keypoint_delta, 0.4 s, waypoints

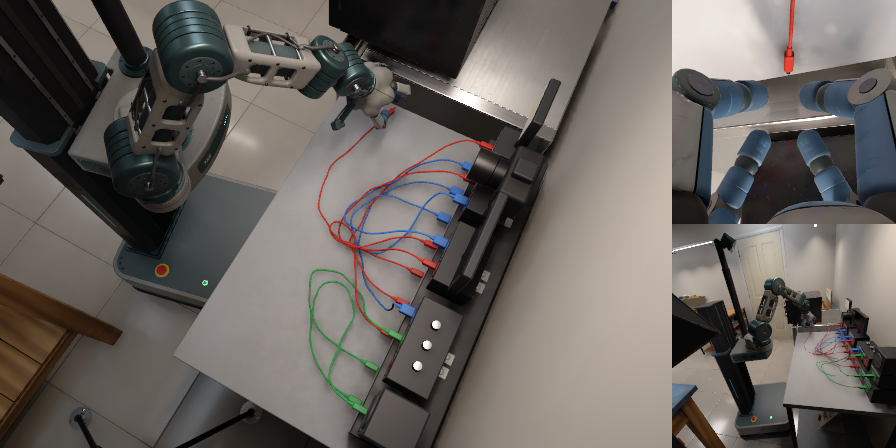R 123 924 685, 37 85 38, -9 -38 92, 41, tips 0 -30 157, 29 0 157, 0 29 157, -30 0 157. Base. Camera 1035, 2 93 38, 100 -2 0

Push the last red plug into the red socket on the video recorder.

R502502506499498506498501497i500500500m500500499r500500500 B500500500
